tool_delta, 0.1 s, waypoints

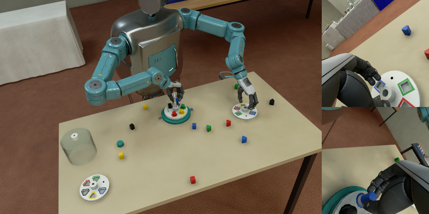R -8 872 1102, 9 99 -11, 80 0 61, 14, tips 15 31 124, 24 60 125, 7 60 126. L 337 881 1035, 0 100 0, -59 0 80, 42, tips 15 -18 124, 24 -75 125, 6 -76 125. Base. Camera 941, -7 64 77, 99 10 0

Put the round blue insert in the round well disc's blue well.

R501500508500500500486t501504499i499498500m499498499 L500499520500500501499t500500500i500500500m500500500 B500500500
